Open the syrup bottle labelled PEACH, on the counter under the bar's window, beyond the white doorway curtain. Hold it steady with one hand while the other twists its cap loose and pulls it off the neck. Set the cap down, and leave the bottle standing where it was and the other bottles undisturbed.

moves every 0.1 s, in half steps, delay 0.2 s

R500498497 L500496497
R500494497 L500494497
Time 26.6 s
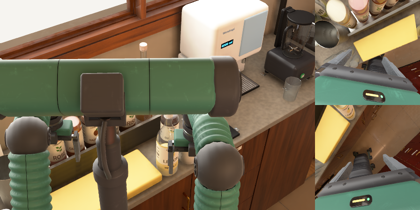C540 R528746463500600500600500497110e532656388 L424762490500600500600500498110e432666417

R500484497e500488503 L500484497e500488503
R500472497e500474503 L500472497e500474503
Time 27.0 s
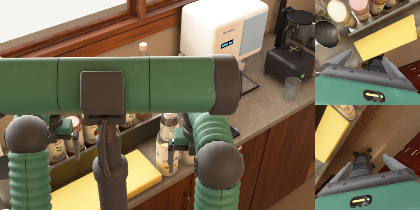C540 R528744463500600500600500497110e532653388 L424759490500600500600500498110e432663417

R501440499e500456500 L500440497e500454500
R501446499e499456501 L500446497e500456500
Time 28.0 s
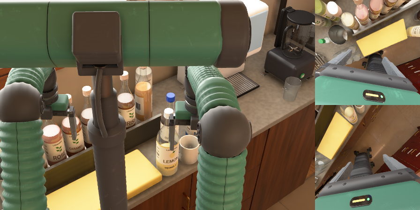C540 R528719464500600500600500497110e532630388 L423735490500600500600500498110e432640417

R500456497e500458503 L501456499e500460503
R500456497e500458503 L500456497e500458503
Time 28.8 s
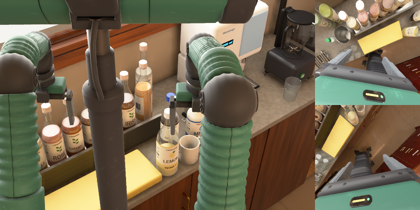C540 R528705463500600500600500497110e532615388 L424721490500600500600500498110e432625417

hold
hold
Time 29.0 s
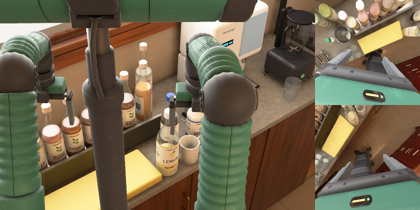C540 R528706463500600500600500497110e532615388 L424722490500600500600500498110e432625417

hold
B501497502
R501496499 B504492504
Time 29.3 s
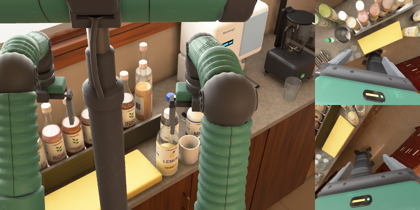C540 R528706463500600500600500497110e532615388 L424721490500600500600500498110e432625417

B507487507
B510481511
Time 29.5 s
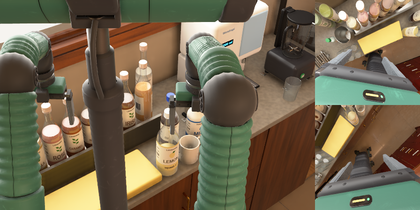C540 R528705464500600500600500498110e533615389 L423721490500600500600500498110e434625418

B513475514
B516470517
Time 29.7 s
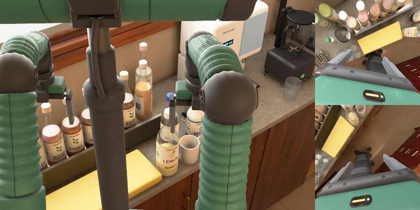C540 R529705466501600500600499499110e536615392 L424721491500600500600500499110e437625419

B518466520
B520462522
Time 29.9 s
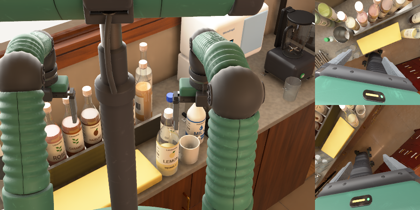C540 R532705469501600500600499501110e539615394 L426722492500600500600500501110e439625420

R503498497 B523457524
B526453527
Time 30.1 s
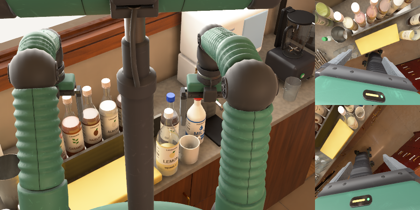C540 R539705476500600500600500504110e549615403 L432721495500600500600500505110e448625423

B528450529
B529447531
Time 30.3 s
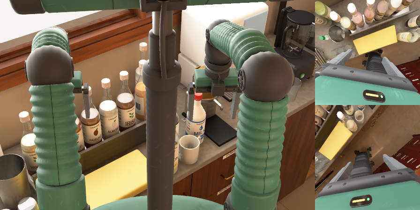C540 R544705482500600500600500508110e558615411 L437721497500600500600500508110e456625427

B531444533
B532441534
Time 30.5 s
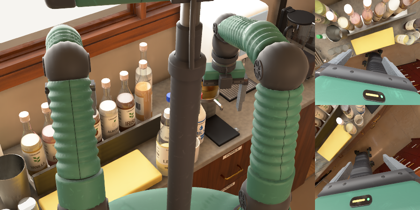C540 R548705489500600500599500512110e563615415 L441721500500600500599500512110e460625430

B533439535
B534438536
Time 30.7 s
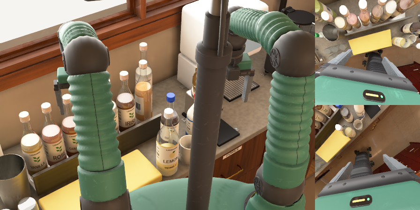C540 R554705498500600500599500517110e572615425 L446721504500600500599500517110e469625435

B535437536
B535436537
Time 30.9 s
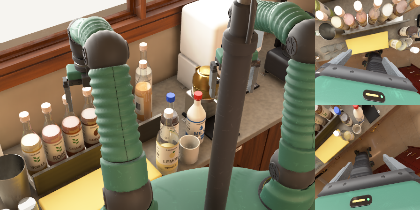C540 R560705509500600500598500522110e582615437 L452721509500600500598500522110e479625441

B536436537
B535437537
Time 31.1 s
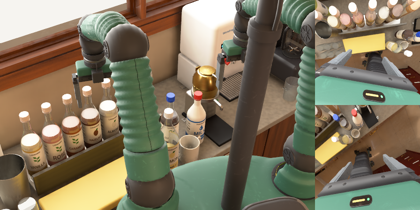C540 R566705520500600500596500527110e592615449 L458721514500600500596500527110e488625447

B535438536
B534439535
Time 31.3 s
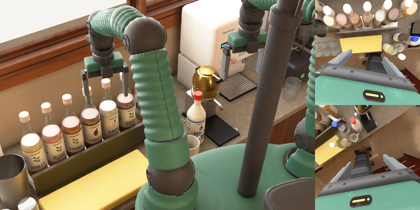C540 R573705535500600500594500534110e605615470 L465721522500600500594500534110e502625459

B533440534
B531442533
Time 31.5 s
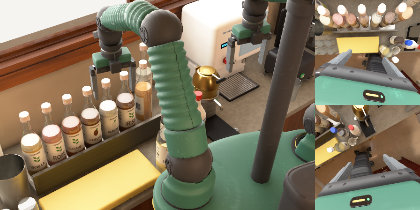C540 R577705547500600500592500539110e613615483 L470721528500600500592500539110e510625467

B530445532
B528449530
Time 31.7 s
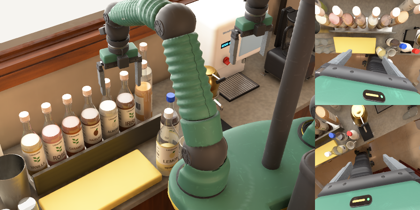C540 R580706558500600500590500544110e619615496 L475721534500600500590500544110e518625475

B526452528
B524456526
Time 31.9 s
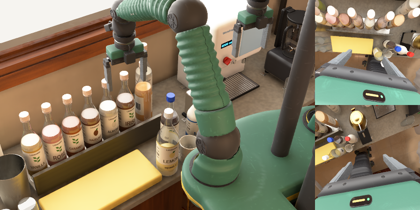C540 R583706569500600500588500548110e624615508 L479721539500600500588500548110e524625482

B522460523
B519464520
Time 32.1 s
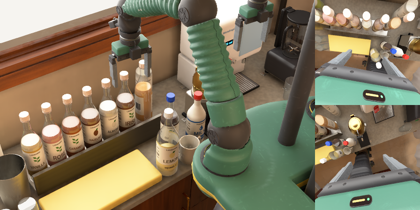C540 R585706576500600500586500551110e627615514 L482721543500600500586500551110e527625485

B516469518
B514474515
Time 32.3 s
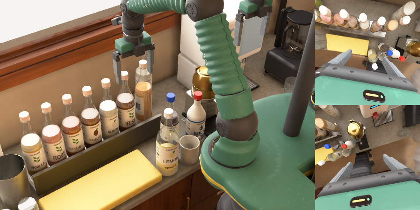C540 R586706584500600500584500554110e630615523 L484721548500600500584500554110e532625492

B511479512
B508484509
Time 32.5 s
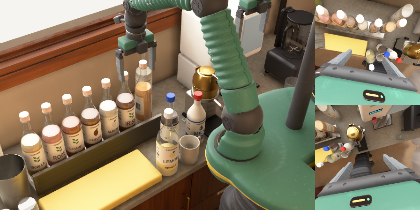C540 R586706591500600500583500556110e633615531 L486721551500600500583500556110e535625496

B505490506
hold
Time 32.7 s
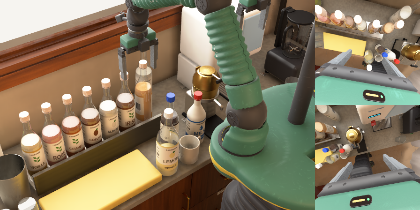C540 R587706596500600500581500558110e635615538 L487721554500600500581500558110e538625501

hold
hold
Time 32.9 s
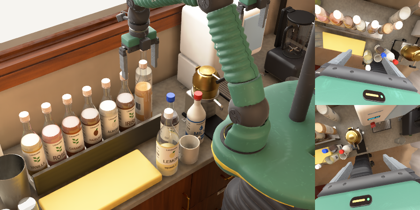C540 R587706598500600500581500559110e635615539 L488721555500600500581500559110e539625502

hold
hold
